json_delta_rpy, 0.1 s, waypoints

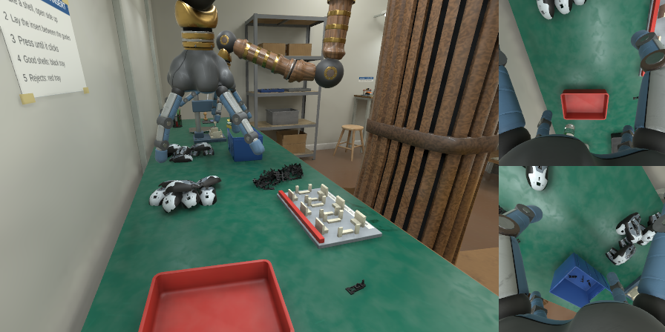R 528 -410 251, 21 0 -98, -5 -100 -1, 167, tips 0 -94 179, 146 0 158, 0 93 179, -146 0 158. L 617 105 271, 1 -13 -99, -78 -62 7, 195, tips 0 110 179, 146 0 157, 0 -110 179, -146 0 157. Camera 651 644 401, -23 -91 -35, -97 25 -1

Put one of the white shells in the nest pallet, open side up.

{"right": {"position": {"x": 17.2, "y": 35.8, "z": -14.0}, "rotation": {"roll": -2.0, "pitch": -7.1, "yaw": -0.9}, "grip": 0.78, "thumb": {"thumb_x": 0.0, "thumb_y": 5.0, "thumb_z": 0.0}, "index": {"index_x": 0.2, "index_y": 0.0, "index_z": 0.0}, "middle": {"middle_x": 0.0, "middle_y": -11.0, "middle_z": 0.0}, "ring": {"ring_x": -0.2, "ring_y": 0.0, "ring_z": 0.0}}, "left": {"position": {"x": 0.0, "y": 0.2, "z": -0.6}, "rotation": {"roll": 0.0, "pitch": -0.1, "yaw": 0.0}, "thumb": {"thumb_x": 0.0, "thumb_y": 0.1, "thumb_z": -0.1}, "index": {"index_x": 0.3, "index_y": 0.0, "index_z": -0.1}, "ring": {"ring_x": -0.3, "ring_y": 0.0, "ring_z": -0.1}}}
